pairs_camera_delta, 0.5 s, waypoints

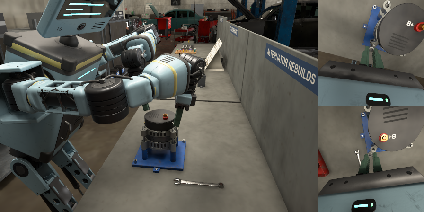R 64 57 829, -18 90 39, 8 -38 92, 12. L -55 3 968, 23 90 36, -7 39 -92, 12. Base. Camera 1397, -2 -92 -38

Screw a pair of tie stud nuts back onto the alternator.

R: position x=-5 y=-4 z=+8 rotation rx=-0.1 ry=-5.1 rz=-2.1 grip=-12 | L: position x=+4 y=+3 z=-7 rotation rx=-0.5 ry=-5.0 rz=-2.4 grip=-11 | base forward=+0 left=+0 turn_left=+0.0
